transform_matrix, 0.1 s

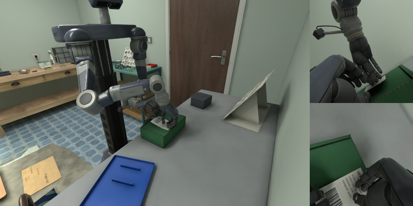R 506 -60 868, -33 -11 -94, 75 57 -33, 10, tips 15 34 125, 21 59 126, 4 59 125, -13 60 122, -27 62 109. L 425 -58 876, 81 3 -58, -58 -2 -81, 16, tips 15 -31 124, 21 -62 125, 5 -62 125, -12 -63 122, -27 -65 109. Base. Camera 883 -583 1305, -58 68 -44, 77 63 -5
right matrix: -0.566 0.754 -0.334 0.506 0.817 0.566 -0.107 -0.060 0.108 -0.333 -0.937 0.868; gripper: 0.010; thumb: 0.015 0.034 0.125; index: 0.021 0.059 0.126; middle: 0.004 0.059 0.125; ring: -0.013 0.060 0.122; little: -0.027 0.062 0.109
left matrix: 0.033 -0.580 0.814 0.425 -0.999 -0.021 0.025 -0.058 0.002 -0.814 -0.581 0.876; gripper: 0.016; thumb: 0.015 -0.031 0.124; index: 0.021 -0.062 0.125; middle: 0.005 -0.062 0.125; ring: -0.012 -0.063 0.122; little: -0.027 -0.065 0.109
base: 0.000 0.000 0.000

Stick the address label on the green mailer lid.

right matrix: -0.566 0.750 -0.344 0.505 0.817 0.566 -0.110 -0.061 0.112 -0.343 -0.933 0.862; gripper: 0.018; index: 0.021 0.063 0.127; middle: 0.003 0.070 0.129; ring: -0.013 0.061 0.123
left matrix: 0.028 -0.605 0.795 0.402 -1.000 -0.018 0.022 -0.057 0.001 -0.796 -0.606 0.877; gripper: 0.017; ring: -0.012 -0.062 0.121
